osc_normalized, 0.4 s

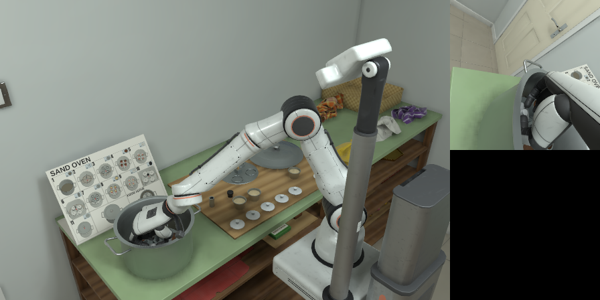R 487 456 91, 17 -13 -98, 66 75 2, 8, tips 24 45 155, 25 88 157, 9 61 103, -14 59 91, -31 56 82. Base. Camera -504 925 1110, 67 -54 -51, -64 -77 -2

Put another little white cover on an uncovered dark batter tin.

[0.004, 0.000, 0.123, 0.000, 0.000, 0.000, 0.88, 0.000, 0.000, 0.000, 0.000, 0.000, 0.000, 0.000, 0.000, 0.000, 0.000, -0.003, 0.006, -0.001, -0.003, 0.006, 0.000, 0.000, 0.000]
